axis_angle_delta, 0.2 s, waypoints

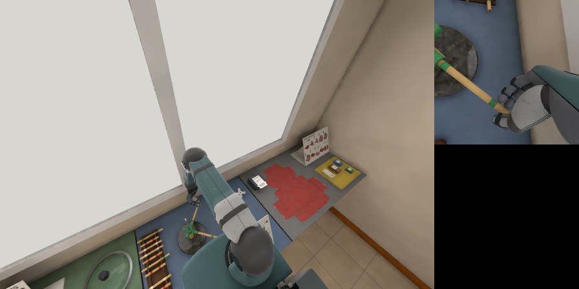R 502 24 167, -40 -42 -81, 59 56 -58, 18, tips 15 30 124, 24 64 125, 7 63 125. Base. Camera 14 133 1166, 65 -35 -67, -48 -88 0

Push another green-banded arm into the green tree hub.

position: 0.0 0.0 0.0; rotation: 0.18 0.09 -0.98 0.5; thumb: 0.0 0.0 0.0; index: 0.0 0.1 0.0; middle: 0.0 -0.1 0.0
base: 0.0 0.0 0.0
